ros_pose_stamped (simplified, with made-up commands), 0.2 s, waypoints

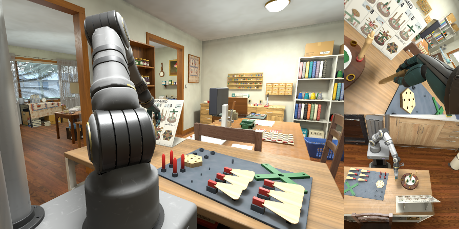R 505 278 1007, 1 -1 -100, 100 -6 1, 9, tips 13 29 105, 20 51 105, 5 49 105. Base. Camera -148 -237 1190, 84 53 -16, 53 -85 0
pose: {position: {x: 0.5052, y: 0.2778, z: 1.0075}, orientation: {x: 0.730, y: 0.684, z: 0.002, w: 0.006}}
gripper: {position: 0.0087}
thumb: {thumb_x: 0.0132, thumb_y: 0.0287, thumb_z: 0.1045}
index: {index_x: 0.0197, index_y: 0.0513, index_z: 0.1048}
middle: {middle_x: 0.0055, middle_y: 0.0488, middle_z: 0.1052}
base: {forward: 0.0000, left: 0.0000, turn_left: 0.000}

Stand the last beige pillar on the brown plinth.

pose: {position: {x: 0.4612, y: 0.3332, z: 1.0079}, orientation: {x: 0.722, y: 0.692, z: 0.001, w: 0.006}}
gripper: {position: 0.0000}
thumb: {thumb_x: 0.0132, thumb_y: 0.0337, thumb_z: 0.1030}
index: {index_x: 0.0197, index_y: 0.0497, index_z: 0.1050}
middle: {middle_x: 0.0055, middle_y: 0.0448, middle_z: 0.1041}
